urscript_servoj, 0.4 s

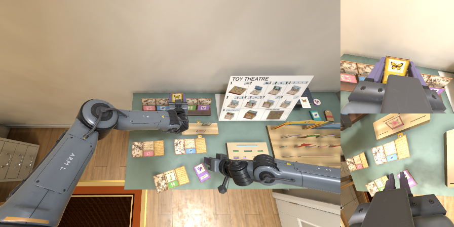R joints 57 66 -115 132 -19 -41 122, 265 -187 136, 26 30 -92, 0 -95 -31, 17. L joints 70 -2 -128 70 -16 -69 143, 602 -39 154, 91 2 -42, 2 -100 0, 64. Torso joints 743. Base. Head 0 69. Camera 216 0 890, 36 0 -93, 0 -100 0
servoj([0.9911, 1.1603, -2.0025, 2.2974, -0.3250, -0.7119, 2.1346]) # right
rq_move(210) # right
servoj([1.2234, -0.0404, -2.2300, 1.2156, -0.2736, -1.1976, 2.4897]) # left
rq_move(83) # left
set_torso([0.743])
set_base([0.000, 0.000, 0.0000])
set_head([-0.0018, 1.2000])

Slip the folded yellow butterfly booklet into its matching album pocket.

servoj([0.9880, 1.1580, -2.0036, 2.2935, -0.3192, -0.7113, 2.1304]) # right
servoj([1.1682, -0.0923, -2.3319, 1.0996, -0.1187, -1.1941, 2.4383]) # left
rq_move(93) # left
set_torso([0.744])
set_base([0.000, 0.000, 0.0002])
